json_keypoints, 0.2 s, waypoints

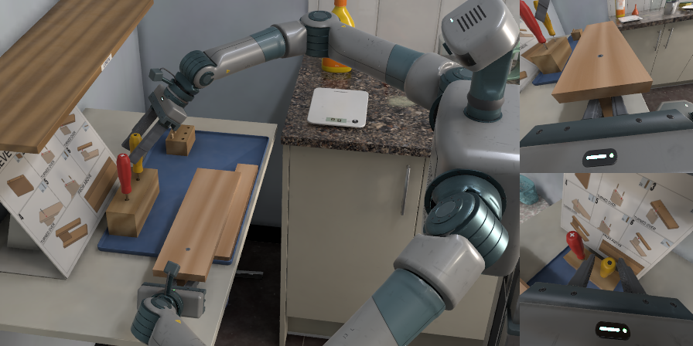R 828 -167 160, 58 37 -72, 53 -85 0, 55. L 609 103 30, 3 -91 -41, -100 -4 0, 18. Base. Camera 201 1258 1136, 17 -81 -56, -98 -21 0
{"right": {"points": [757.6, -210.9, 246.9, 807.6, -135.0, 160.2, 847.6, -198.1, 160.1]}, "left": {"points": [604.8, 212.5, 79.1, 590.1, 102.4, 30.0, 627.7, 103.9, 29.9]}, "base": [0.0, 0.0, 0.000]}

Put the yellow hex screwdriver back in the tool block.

{"right": {"points": [750.9, -215.4, 255.6, 801.1, -139.4, 168.9, 841.0, -202.6, 168.9]}, "left": {"points": [604.7, 211.7, 86.0, 599.2, 102.3, 36.0, 619.2, 103.1, 35.9]}, "base": [0.0, 0.2, 0.000]}
